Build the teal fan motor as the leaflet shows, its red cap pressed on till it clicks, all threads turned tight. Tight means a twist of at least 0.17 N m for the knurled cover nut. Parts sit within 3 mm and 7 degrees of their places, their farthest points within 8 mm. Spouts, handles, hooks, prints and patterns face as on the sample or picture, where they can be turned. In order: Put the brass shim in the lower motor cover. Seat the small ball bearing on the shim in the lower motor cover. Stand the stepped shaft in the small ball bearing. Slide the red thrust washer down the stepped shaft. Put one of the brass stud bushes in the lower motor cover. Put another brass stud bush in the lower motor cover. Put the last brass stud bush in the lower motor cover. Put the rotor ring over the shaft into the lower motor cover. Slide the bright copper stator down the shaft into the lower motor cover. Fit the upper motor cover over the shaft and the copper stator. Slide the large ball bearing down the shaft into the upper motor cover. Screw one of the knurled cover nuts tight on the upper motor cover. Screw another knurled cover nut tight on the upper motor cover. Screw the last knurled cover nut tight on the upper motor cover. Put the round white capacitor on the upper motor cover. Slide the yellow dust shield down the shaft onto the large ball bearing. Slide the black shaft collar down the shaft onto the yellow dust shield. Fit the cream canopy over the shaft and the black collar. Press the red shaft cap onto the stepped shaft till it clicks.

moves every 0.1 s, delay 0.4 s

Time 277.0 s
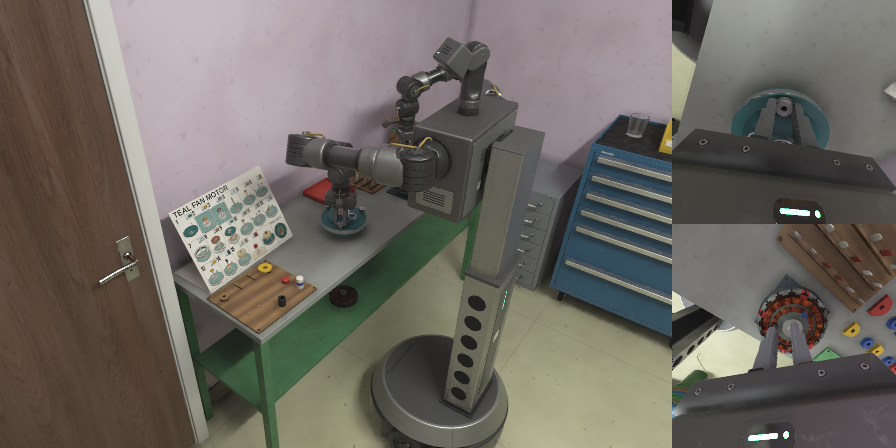C534 R570740739500600500481500598019e624647755 L503768651500600500408500539023e474670607

L499500500500555500500
L499500500500553500500e504486507
L499500501500554500500
L499500501500554501500e501495503
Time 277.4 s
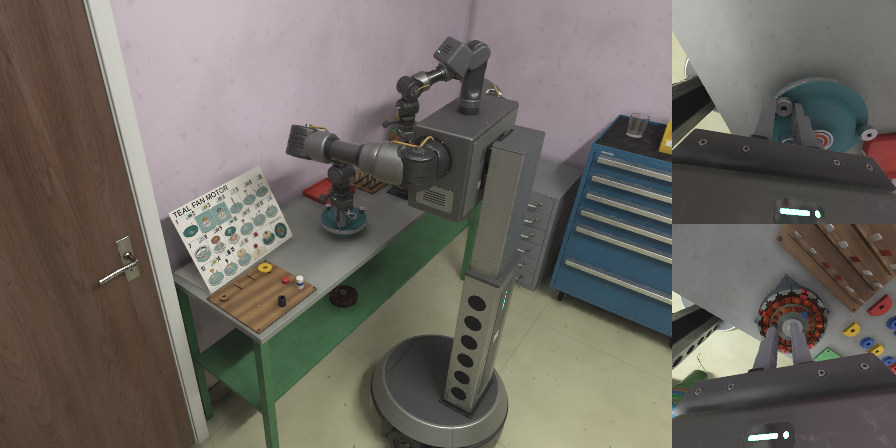C534 R571740739500600500481500598019e624646755 L504768651500600500463500593023e475665609

L499500501500554501500
L499500501500553500500e499502499
L499500501500553500500
L499500501501554500500e499499499
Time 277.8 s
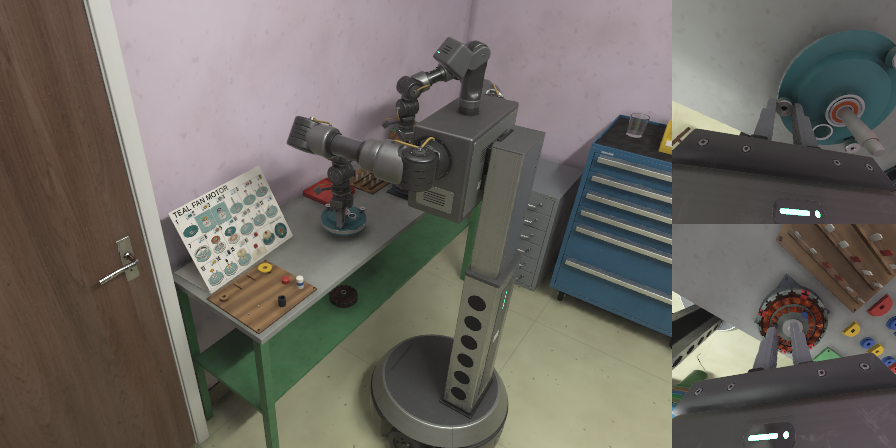C534 R571740739500600500481500598019e624647755 L504768651500600500541500591023e476660612

Re499498500 L499500501501554500500e499501499
L499500502500554500500
L500499502500554500500e500502500
L500499502500554500500
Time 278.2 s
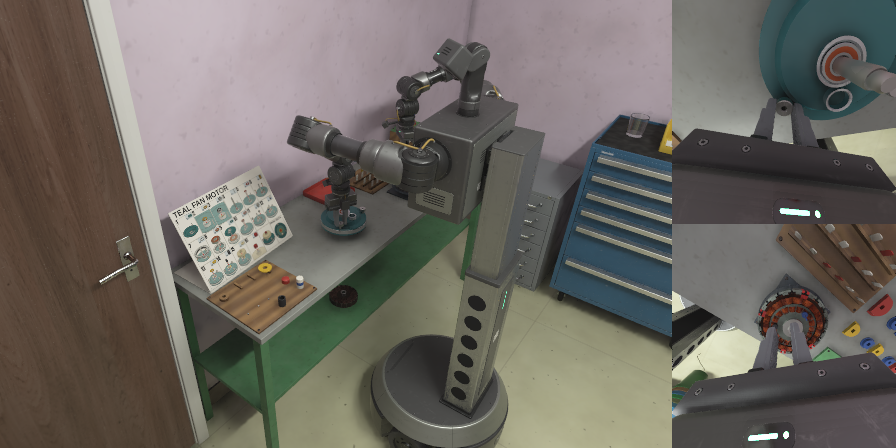C534 R570740739500600500481500598019e624647755 L503768650500600499594500534023e477659612

L500499501500554499500e498500498
L500499501500554499500
L500499501500554499500e499499499
L500499501500555500500e499502499
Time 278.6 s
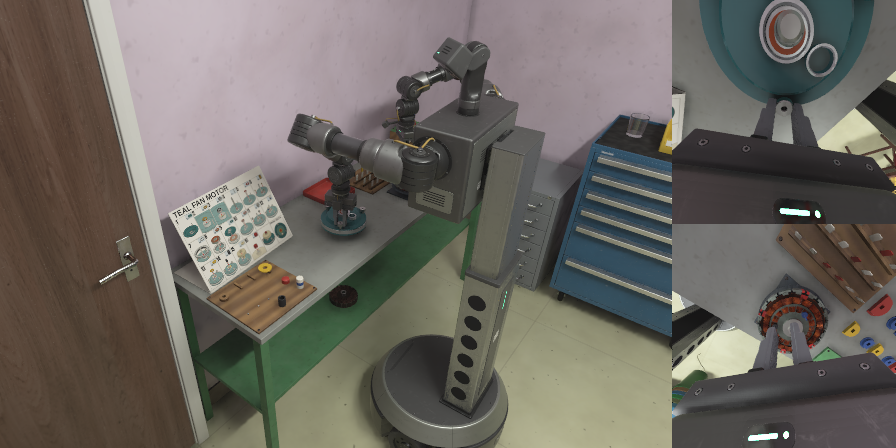C534 R570740739500600500481500598019e624647755 L503768651499600499590500456023e477659612

L500499501501543500500
L500500501501522500500
hold
L500500501
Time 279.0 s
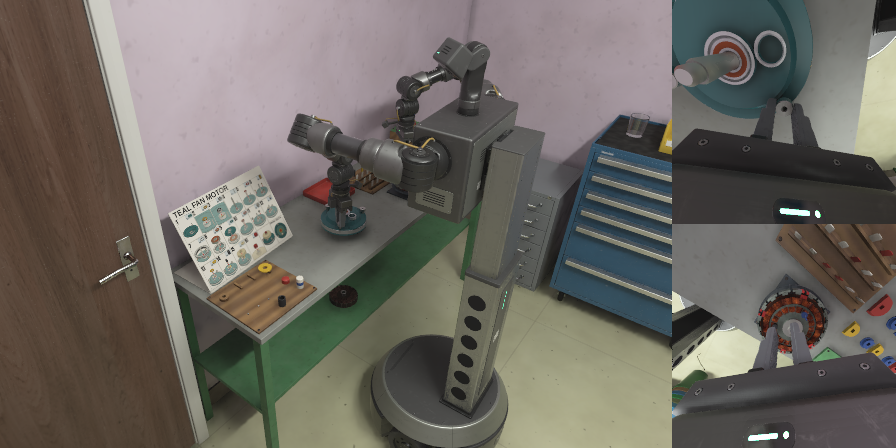C534 R570740739500600500481500598019e624647755 L503768651500600500532500405023e477659612

hold
L500500501500500500511
hold
L500500500
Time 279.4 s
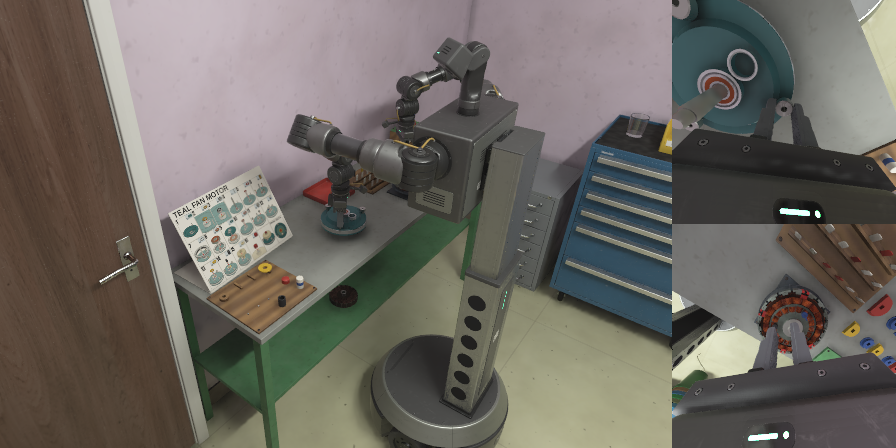C534 R570740739500600500481500598019e624647755 L503768651500600500493500400023e476659612

hold
hold
hold
hold
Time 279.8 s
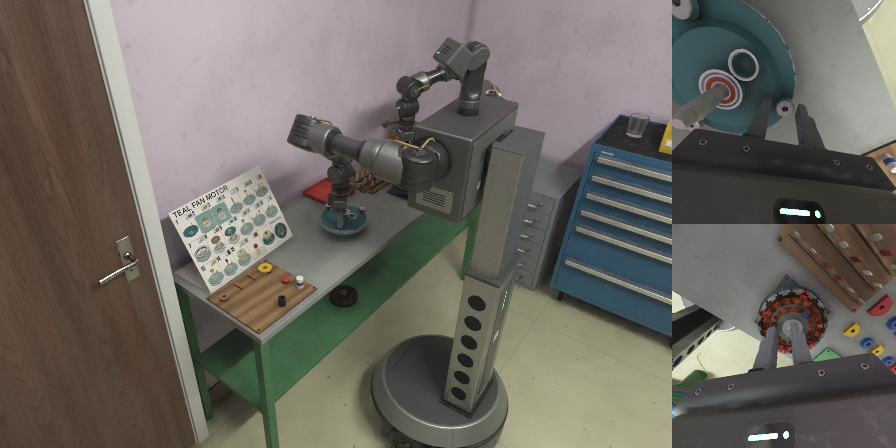C534 R570740739500600500481500598019e624647755 L503768651500600500493500400034e477659612

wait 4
L500501500
hold
hold
hold
L500492499
L500483498
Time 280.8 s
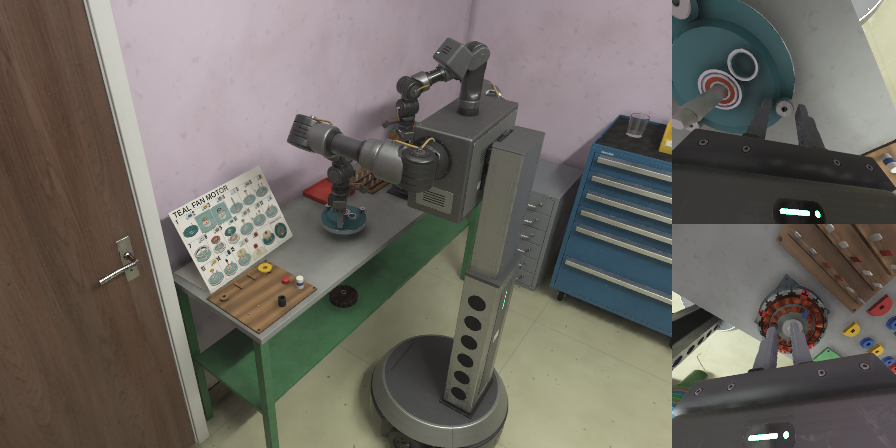C534 R570740739500600500481500598019e624647755 L503768651500600500493500400034e477659612

L497474494500499500500
L494471488500496500507
L491477481500489500500
L489488475500481500500
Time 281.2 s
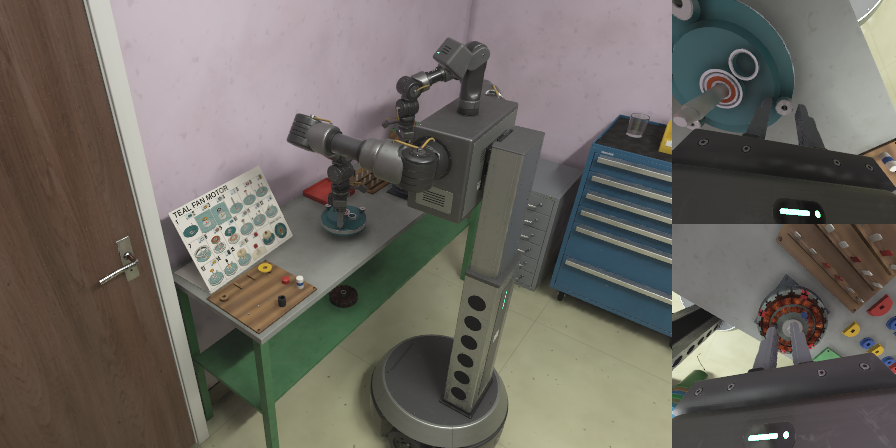C534 R570740739500600500481500598019e624647755 L503766651500600500493500400034e476658612

L485497469500476500500
L482502463500475500500
L481504460499475500500
L482504459499474500500
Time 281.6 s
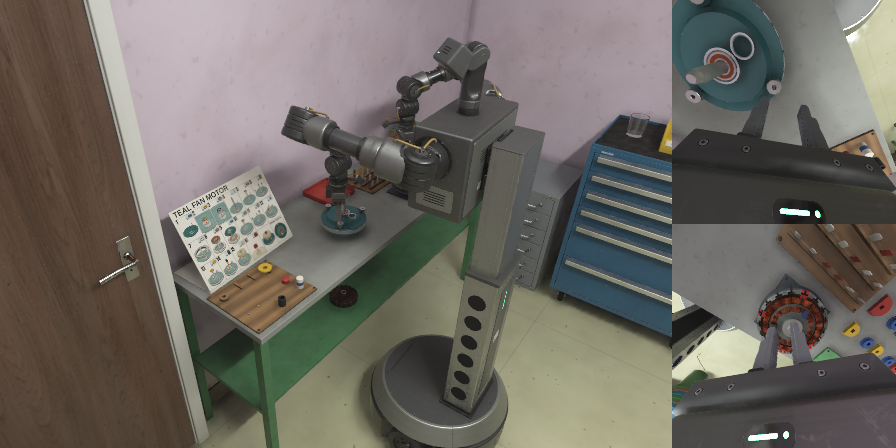C534 R571740739500600500481500598019e624647755 L500756645500600500505500400041e473650605

L482503460500474500500
L482504460500474500500e486509452
L481504460500475500500e489510451
L481504461500475500500e493509453
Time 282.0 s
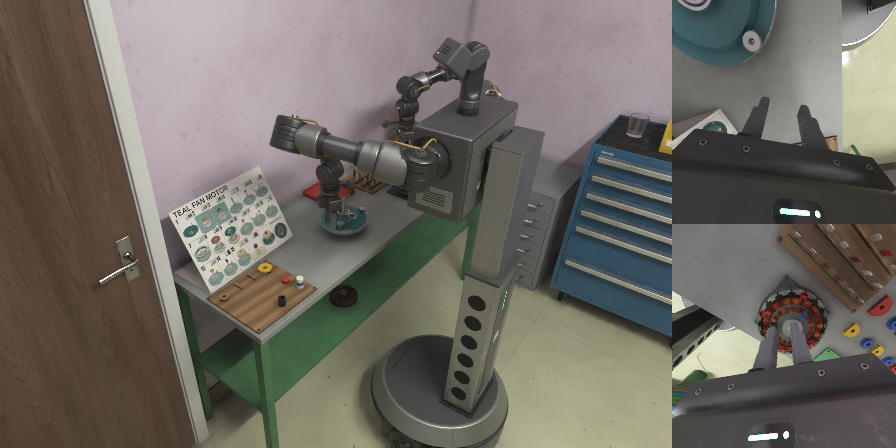C534 R570740739500600500481500598019e624647755 L492756627500600500546500411041e464651586

L481504460500474500500e496505453
L481503461500474500500e498504451
L481503461500475500500e501513448
L482504460500475500500
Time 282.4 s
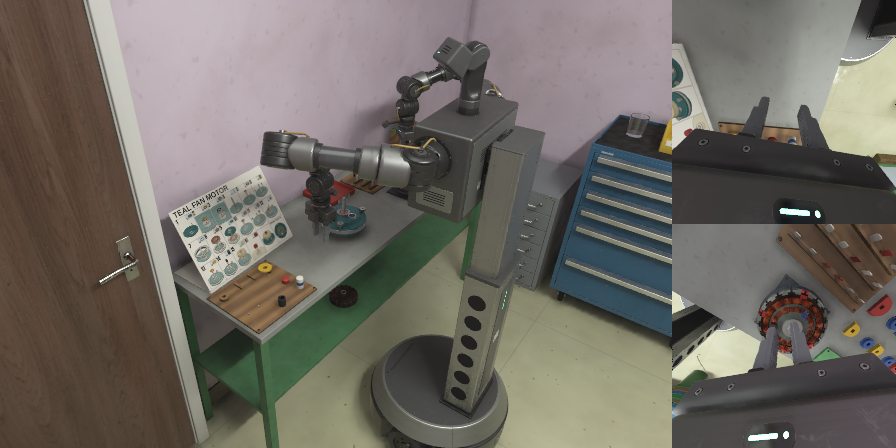C534 R570740739500600500481500598019e624647755 L485758612500600500573500431041e460654570

L482504460499475500500
L482504462499475500500
L485508470500479500500
L490512478500485500500
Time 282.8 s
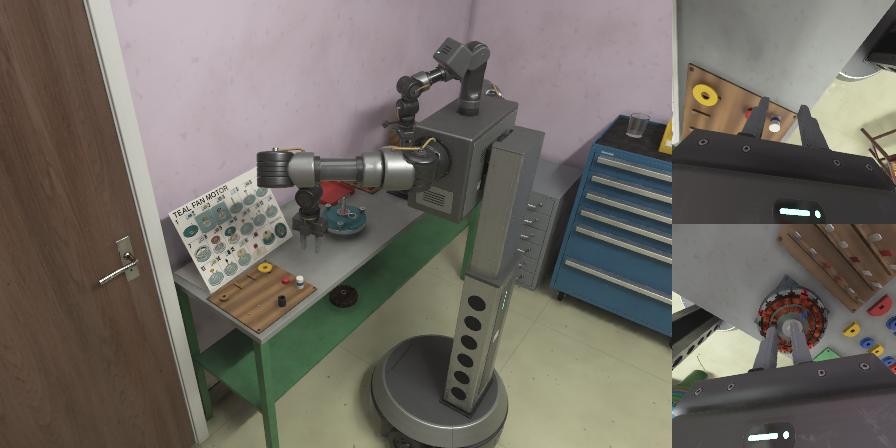C534 R570740739500600500481500598019e624647755 L477760595500600500593500464041e459657548

L494515487500492500500
L497515494500497501500
L499510498
hold
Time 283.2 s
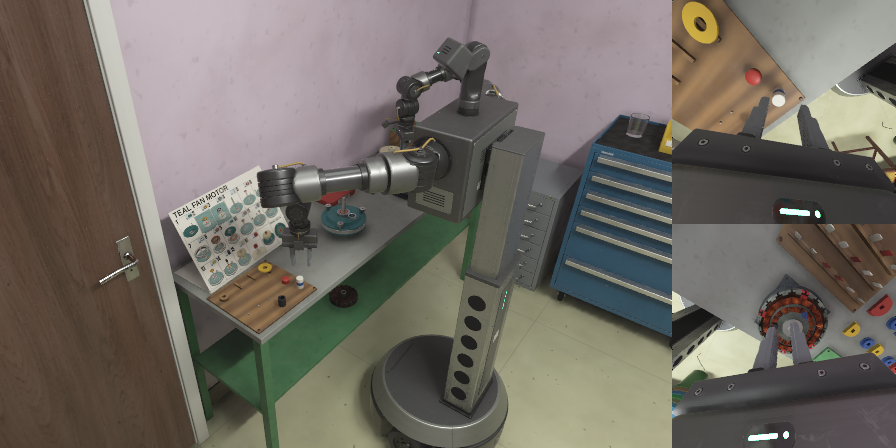C534 R570740739500600500481500598019e624647755 L470762580500600500600500497041e463660530

hold
hold
L500504500
L500510500
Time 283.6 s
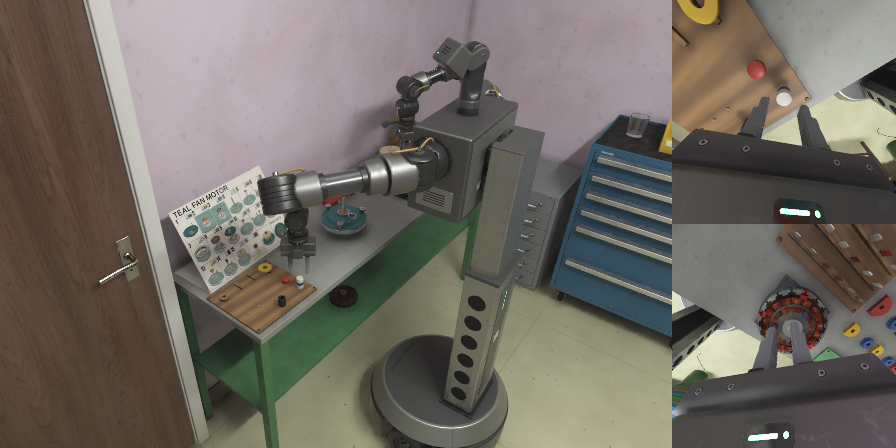C534 R570740739500600500481500598019e624647755 L469767578500600500600500502041e464664527

L500516500
L500518500
L500516500
L500512500
L500506500
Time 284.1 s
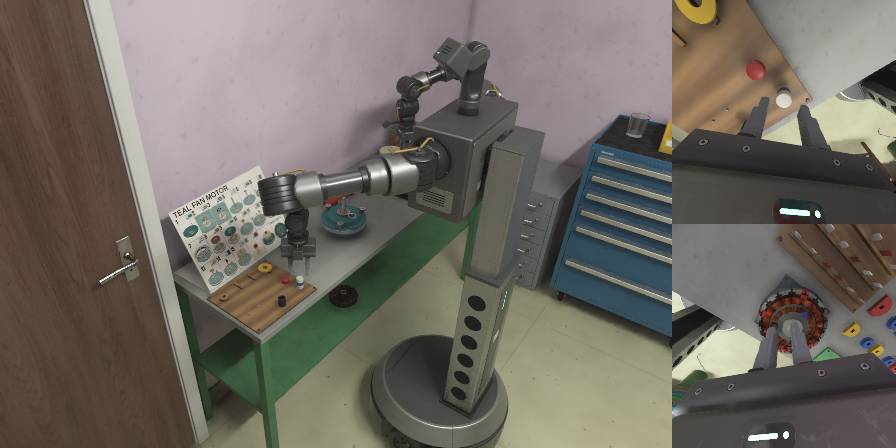C534 R570740739500600500481500598019e624647755 L469769577500600500600500502041e464665528

hold
hold
L500500500500500500479
hold
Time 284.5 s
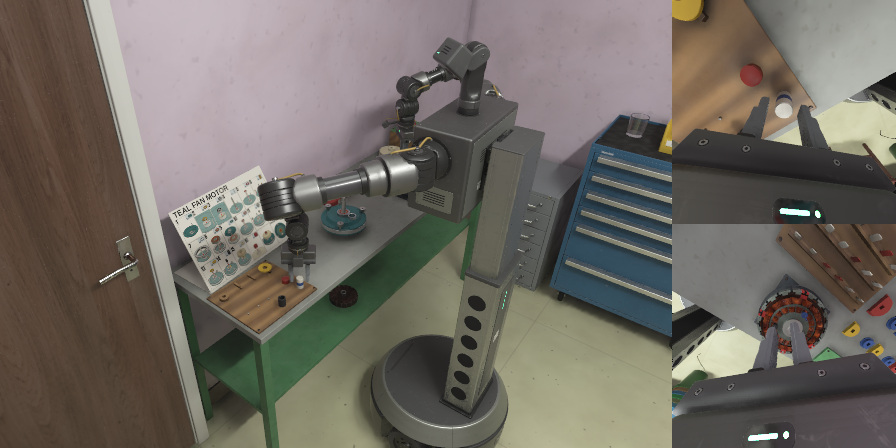C534 R570740739500600500481500598019e624647755 L469777578500600500600500501041e463670529

hold
hold
hold
L500499500500500500496
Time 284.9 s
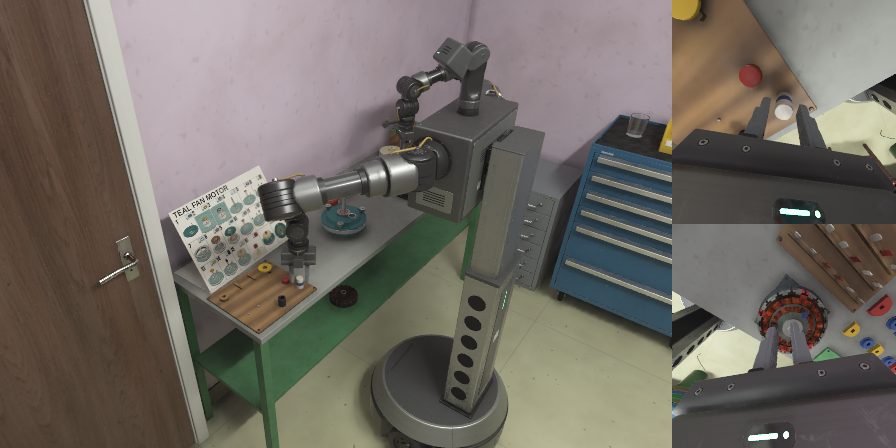C534 R570740739500600500481500598019e624647755 L469777578500600500600500501030e463670529

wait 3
L500493500
L501484501
L504475506500499500500
L506469512500497500500
L510473520500492499500
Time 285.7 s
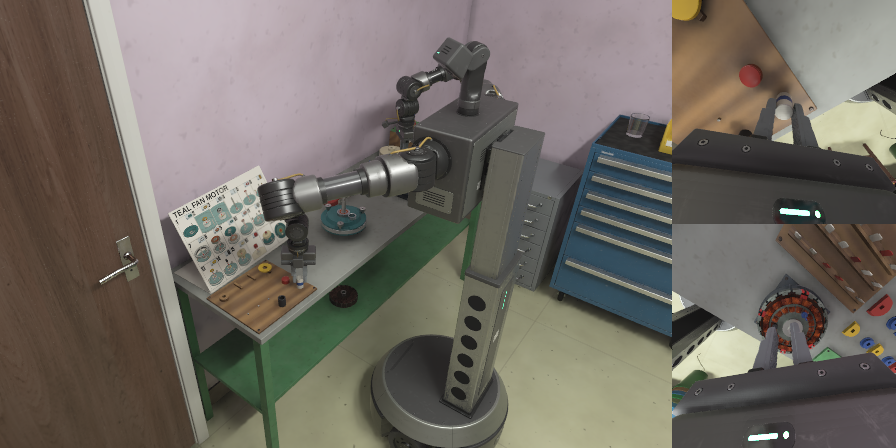C534 R570740739500600500481500598019e624647755 L469776578500600500600500501023e463669529

L514481526499486499500
L517488532499483500500
L520492536500482500500
L521494538500482500500
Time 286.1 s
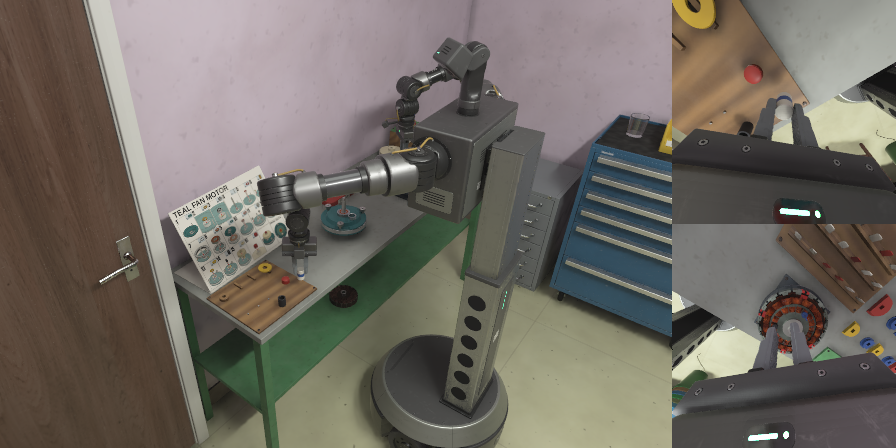C534 R570740739500600500481500598019e624647755 L470767580499600501600501503023e463664529

L521494538500482500500e496496548
L521494538500482500500
L521494538500482500500
L521494538500483500500
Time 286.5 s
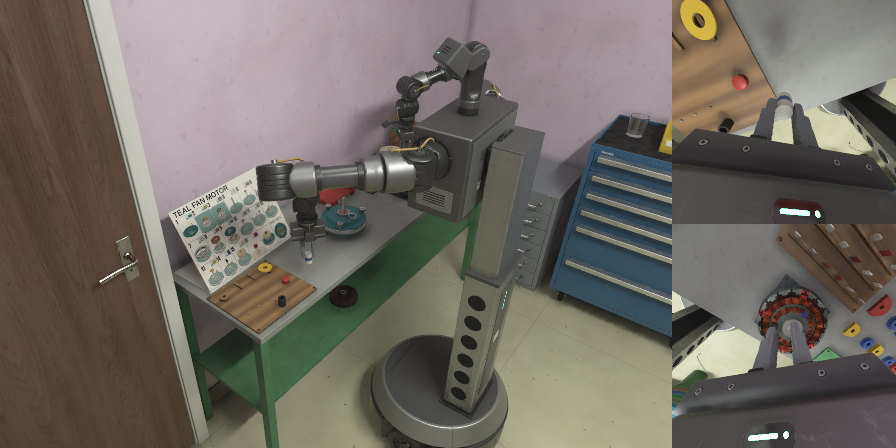C534 R570740739500600500481500598019e624647755 L477761593500600500596500526023e460662543

L521494539501482500500
L520494538500482500500
L520494538500482500500
L521493538500482500500e512496542
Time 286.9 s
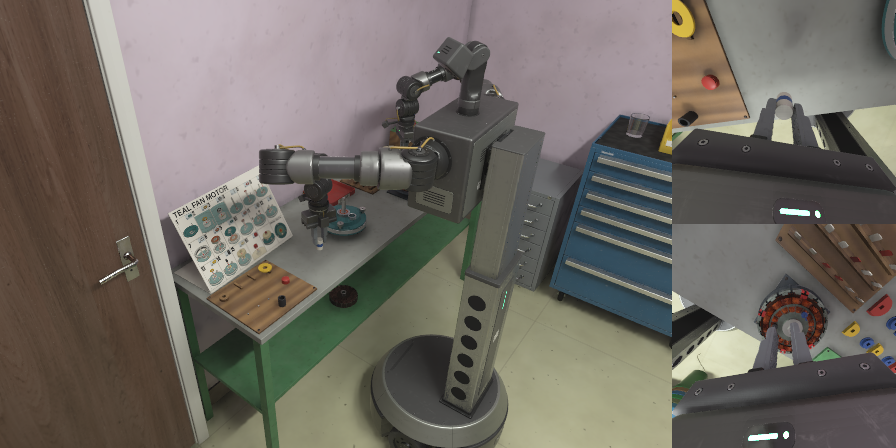C534 R570740739500600500481500598019e624647755 L486758610500600500586500551023e459661563

L521493538500482500500e515494542
L521493538501482500500e518487542
L520494538501482500500e519486540
L520494538500482500500e519493537
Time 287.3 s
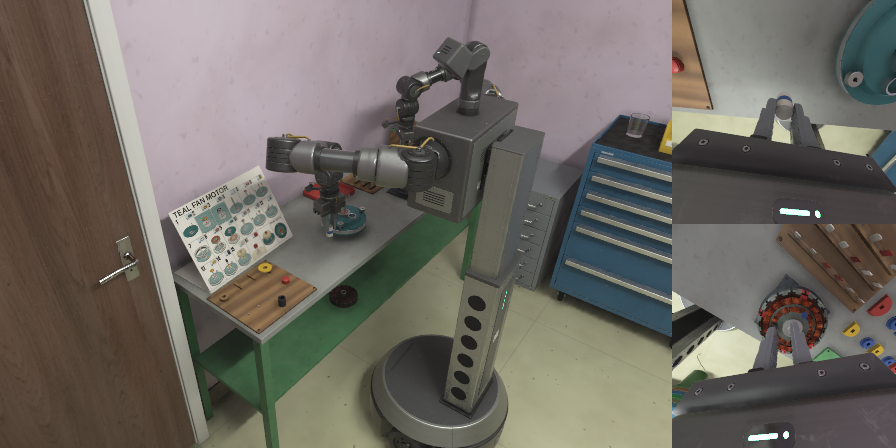C534 R570740739500600500481500598019e624647755 L495756626500600500570500572023e462661582

L521494538500483500500
L520494536500483500500
L519495534501484500500e523496530
L514501527501487500500e521494525
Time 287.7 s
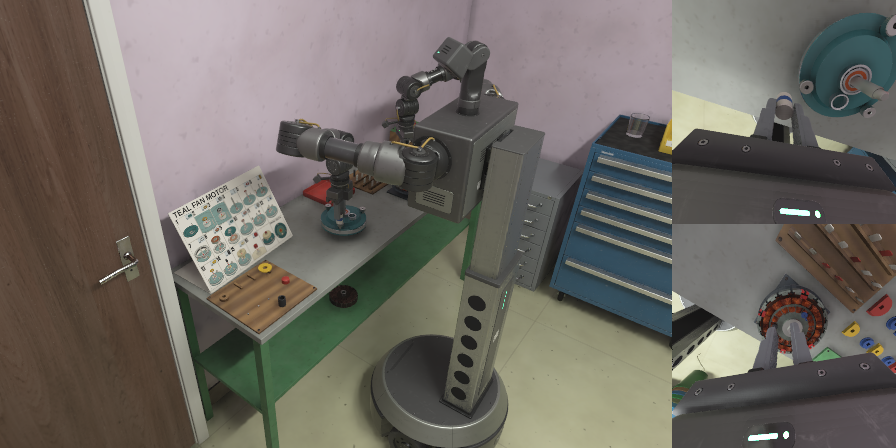C534 R570740739500600500481500598019e624646755 L503753643500600500548500588023e470657600

L510506518500491500500e515498518
L505511510500495500500
L502514504
L500510501
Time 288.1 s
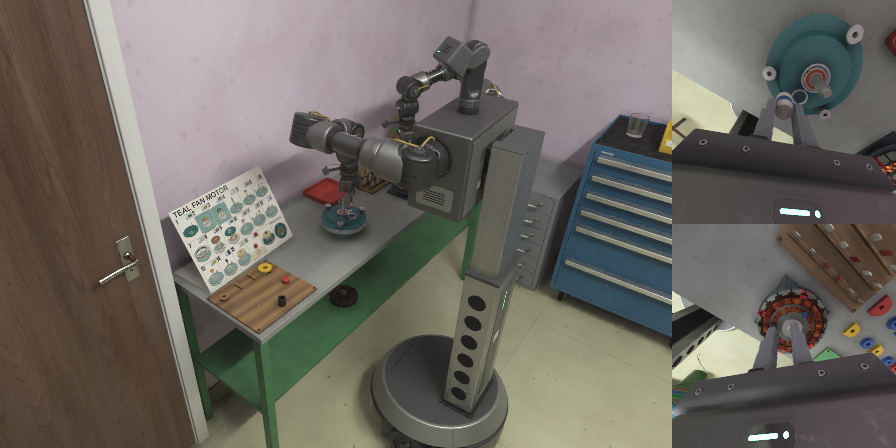C534 R570740739500600500481500598019e624647755 L513751660500600500522500597023e481656617

hold
hold
hold
hold
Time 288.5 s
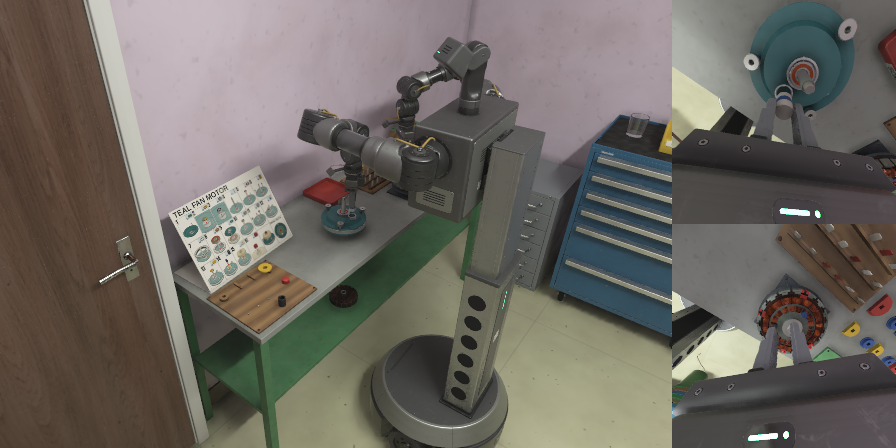C534 R571740739500600500481500598019e624647755 L515755664500600500516500599023e483658620

L500503499
L500508498
L500511499
L500512499
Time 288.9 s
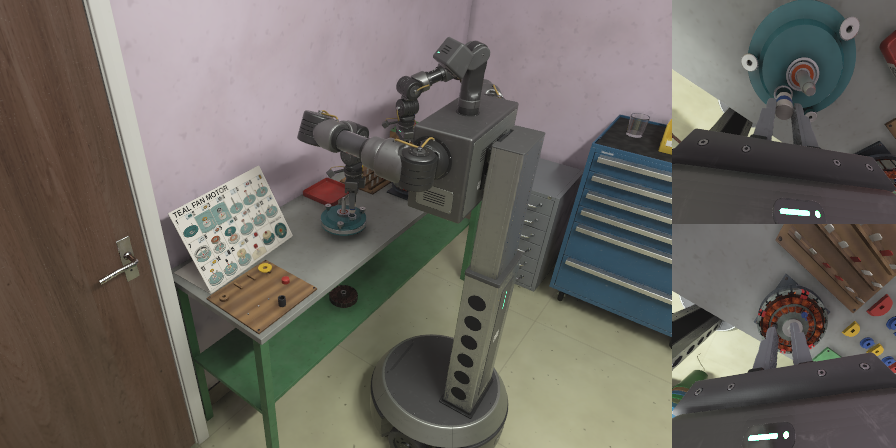C534 R570740739500600500481500598019e624647755 L515756664500600500516500599023e483659620

L500512499
L500509500
L500505500
hold
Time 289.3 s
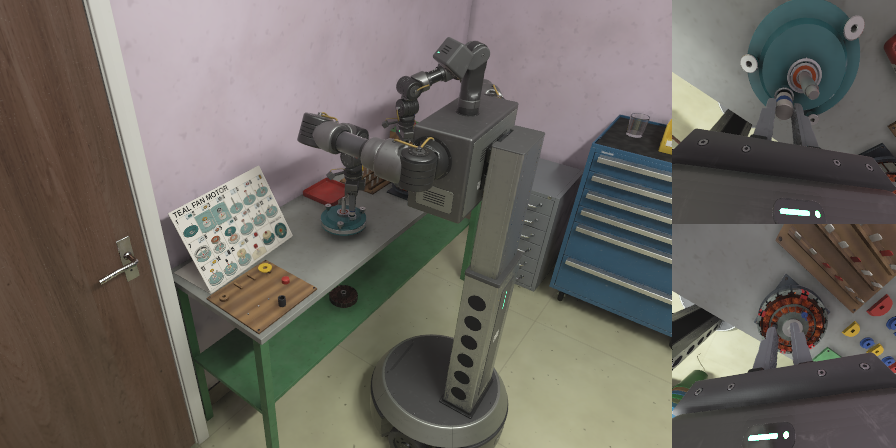C534 R570740739500600500481500598019e624647755 L515759664500600500516500599023e483662620

hold
hold
L500500500500500500513
hold
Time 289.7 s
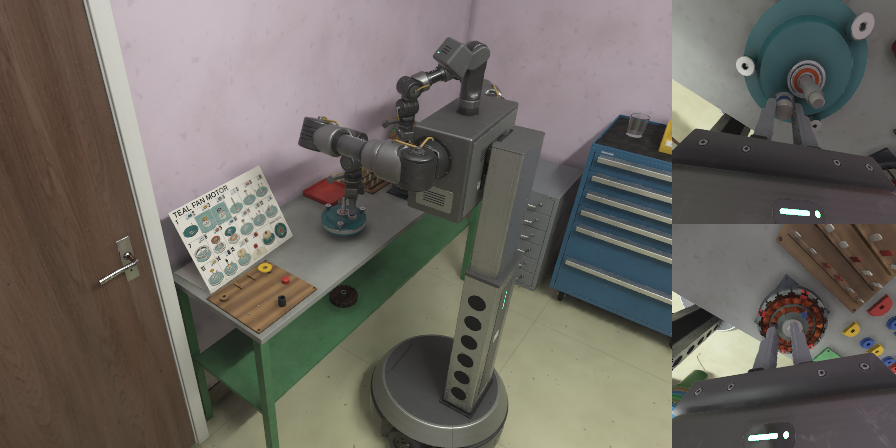C534 R570740739500600500481500598019e624647755 L515762664500600500516500599023e484664621

hold
hold
hold
hold
hold
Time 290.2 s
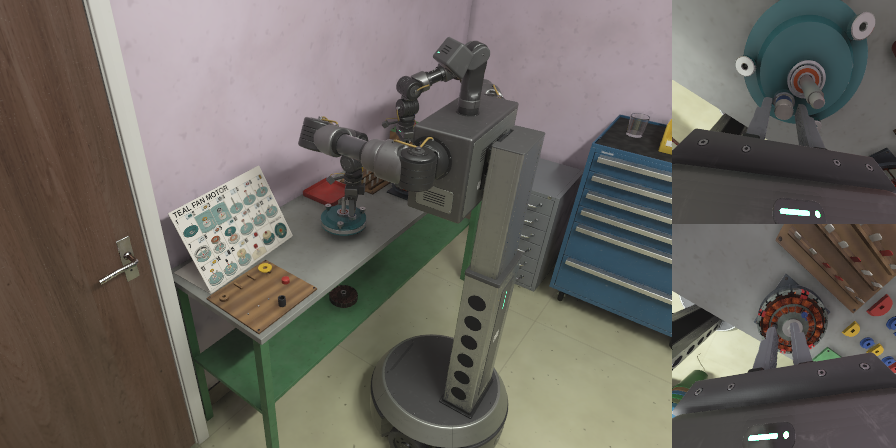C534 R570740739500600500481500598019e624647755 L515763664500600500516500599036e484664621

hold
L500493500
L500483499
L498470498
L496462497
L488463491500502500500
L480470483500504500529
L470485475500506500500
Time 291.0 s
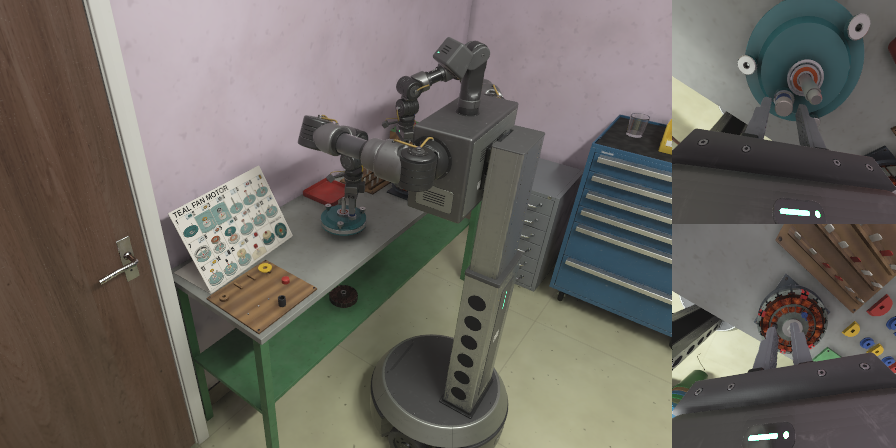C534 R570740739500600500481500598019e624647755 L515759664500600500516500599036e483662620

L463499470500509499500
L460509468500510499500
L460513468499509500500
L462514469499508500500
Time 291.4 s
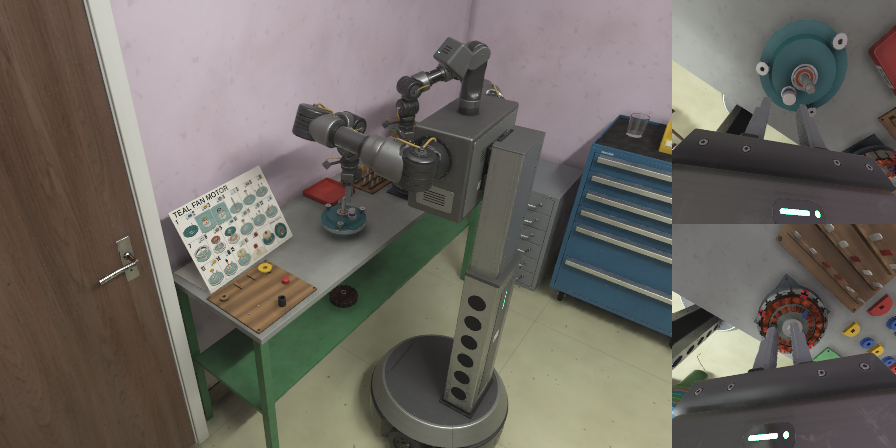C534 R571740739500600500481500598019e624647755 L510744660500600500519500598039e479650614

L462514469500509500500e485504464
L461515468500509500500
L461514468500508501500
L461514469500508501500
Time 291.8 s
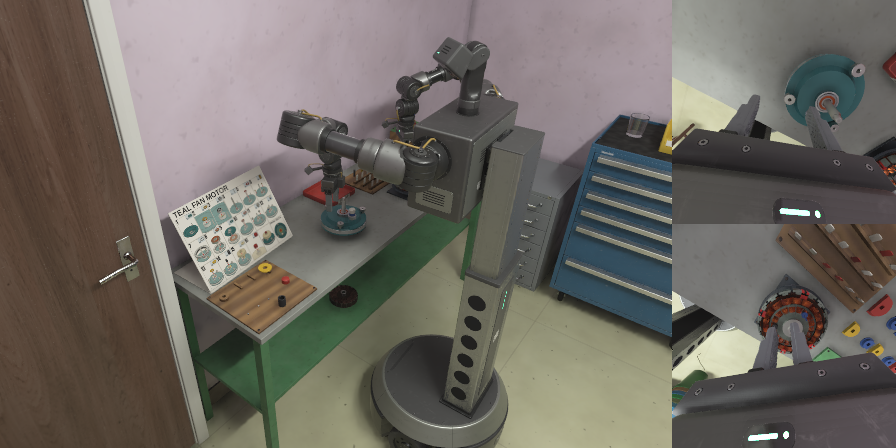C534 R570740739500600500481500598019e624647755 L494747647501600500532500595065e469651598

L461515469500509500500
L462514469500509500500
L462514469500509500500e495504471
L462514469500508500500e496503473
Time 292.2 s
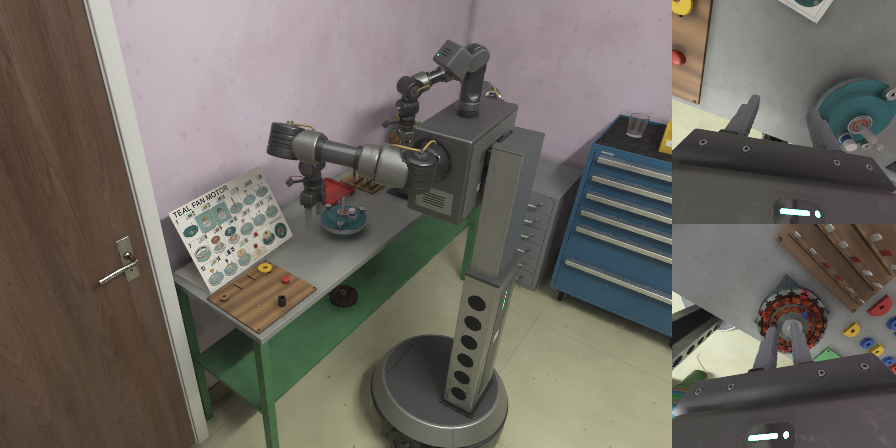C534 R570740739500600500481500598019e624647755 L477753633500600500544500590065e463653582

L462514469500508500500
L462514469500509501500e497514473
L462515469500509501500
L467518473500507500500
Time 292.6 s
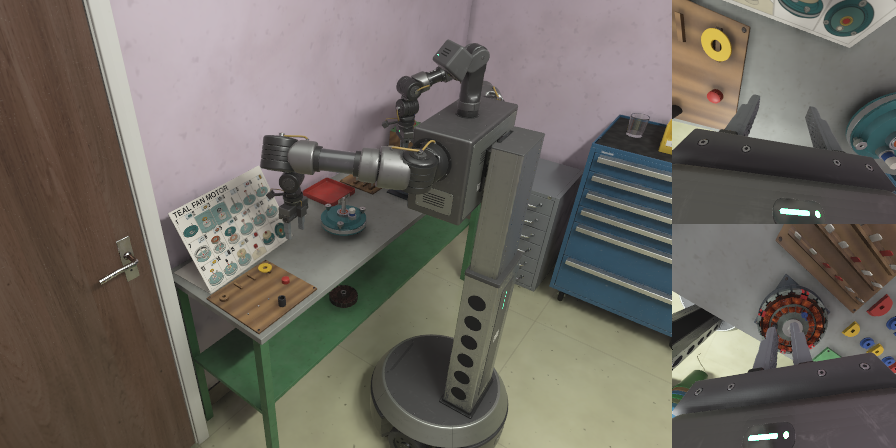C534 R570740739500600500481500598019e624648755 L460759620501600500555500583065e460656568

L474520479500506500500
L485520488e501520494
L494516496
L499509499
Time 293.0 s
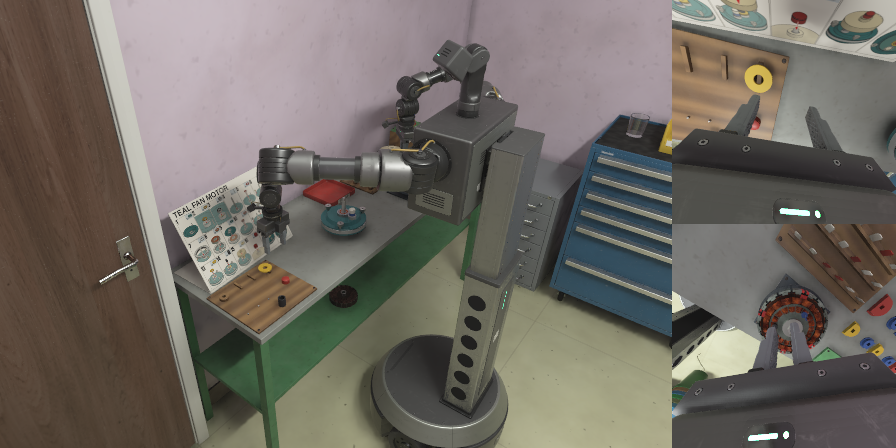C534 R570740739500600500481500598019e624648755 L444765606500600500565500576065e459661558

hold
hold
hold
hold
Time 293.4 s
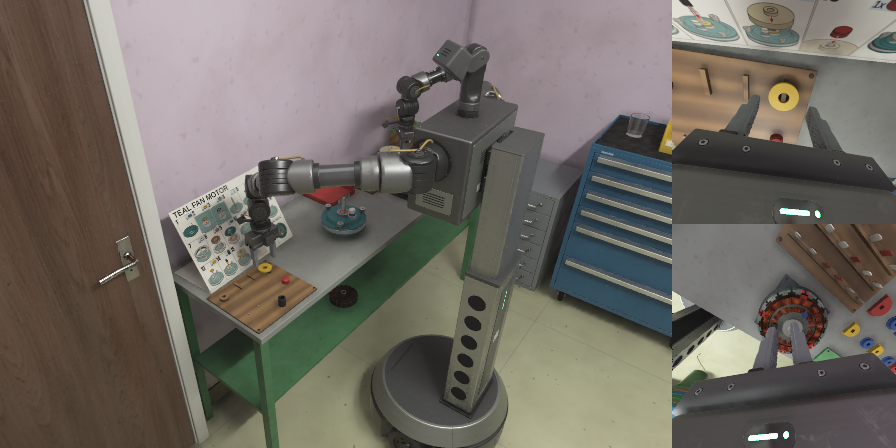C534 R570740739500600500481500598019e624647755 L437774600501600500569500572065e459668556

L500507499
L500513499
L501516500
L500513501501501501500
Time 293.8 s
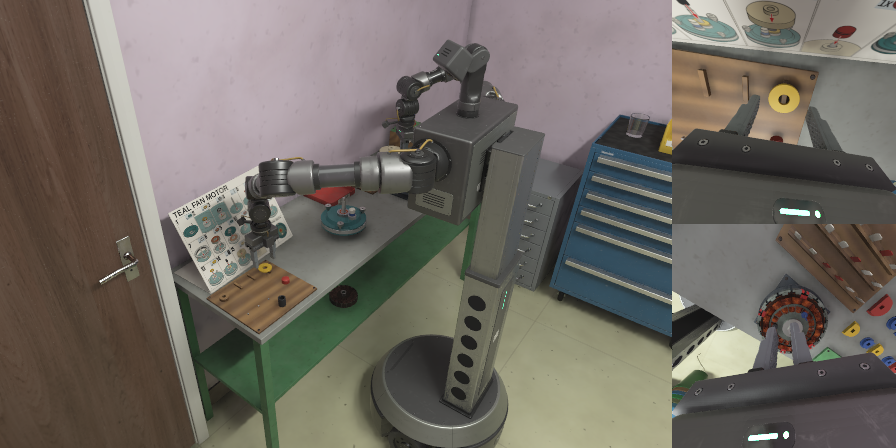C534 R570740739500600500481500598019e624647755 L437774600500600500569500572065e459669556

L501509500
L500503500500500500500
L500500500
hold
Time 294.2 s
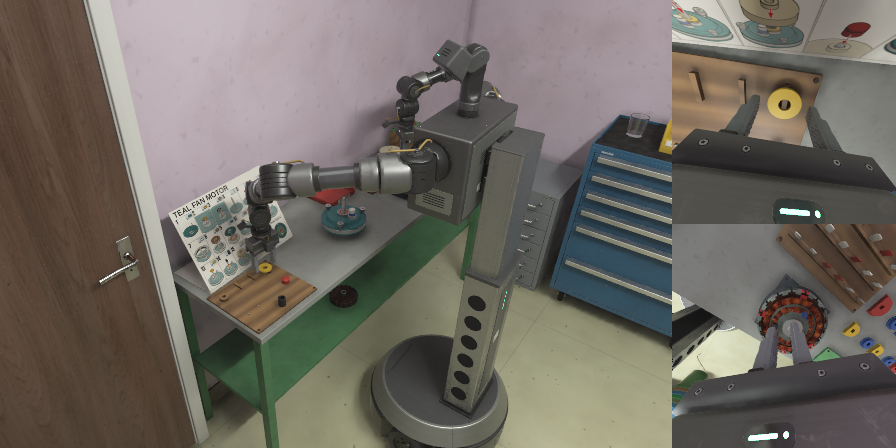C534 R570740739500600500481500598019e624647755 L437779600500600500569500572065e459671557

L500499500500500500478
hold
hold
hold
hold
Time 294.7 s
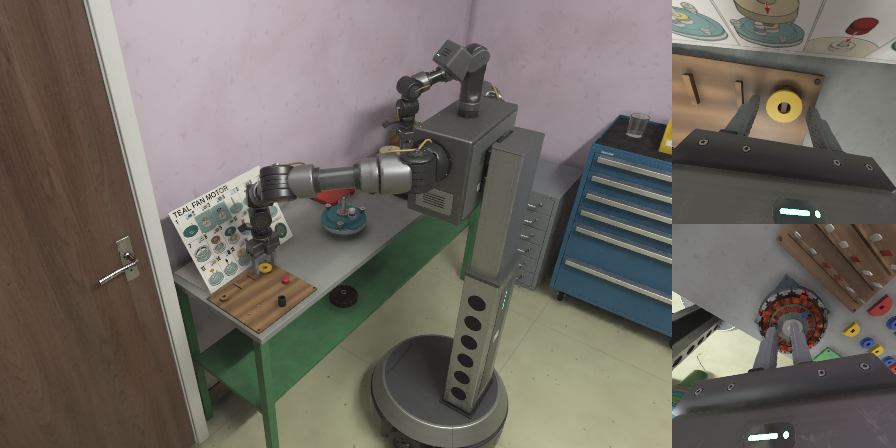C534 R570740739500600500481500598019e624647755 L437781600500600500570500572065e459673557

hold
L500493500500500500495
L501483501
L506472505
L513466511500501500500
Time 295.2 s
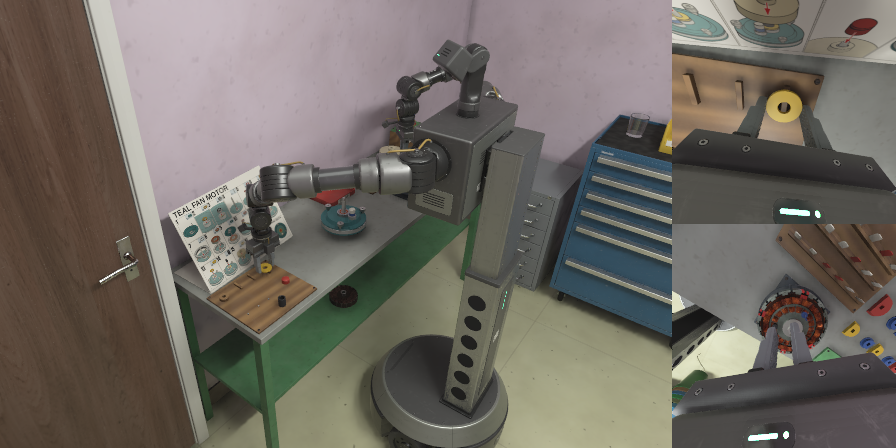C534 R570740739500600500481500598019e624647755 L437781600500600500570500572047e459673557

L522468521500503500500
L531475530500505500500
Re500501500 L535482535500506500500e501487525
L536486537500505499500
